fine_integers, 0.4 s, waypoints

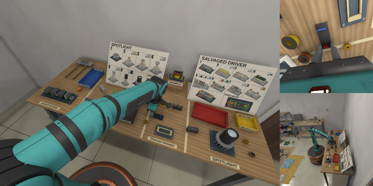R 574 4 26, 0 0 -100, -96 -27 0, 27. Base. Camera 158 -193 674, 56 40 -73, 60 -80 2
57388,382,2610,-24998,19011,30,2735,0,0,0

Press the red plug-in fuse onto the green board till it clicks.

57367,366,2527,-24916,19119,37,35,-1,7,1
